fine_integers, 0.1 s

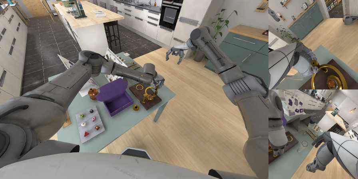R 784 -199 335, 0 0 -100, 55 84 0, 74, tips 11 6 134, 25 96 136, 7 96 135, -11 43 72. L 656 -112 154, 0 2 -100, -55 84 1, 20, tips 16 -32 134, 26 -68 136, 7 -68 135, -10 -43 63. Base. Camera 134 10 736, 62 9 -78, 14 -99 0
78386,-19852,33468,8980,30084,24,7365,1126,596,13410,2535,9584,13559,665,9577,13508,-1066,4326,7160,65611,-11172,15375,-8980,30036,230,1987,1553,-3209,13398,2648,-6829,13565,686,-6803,13522,-1040,-4341,6304,0,0,0

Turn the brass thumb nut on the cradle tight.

78373,-19932,33496,8980,30086,37,7361,1124,599,13414,2530,9591,13556,663,9626,13506,-1066,4330,7185,65685,-11218,15481,-6213,30839,-13,2062,1563,-3172,13400,2611,-6861,13550,686,-6803,13422,-1043,-4333,6425,-2,1,2
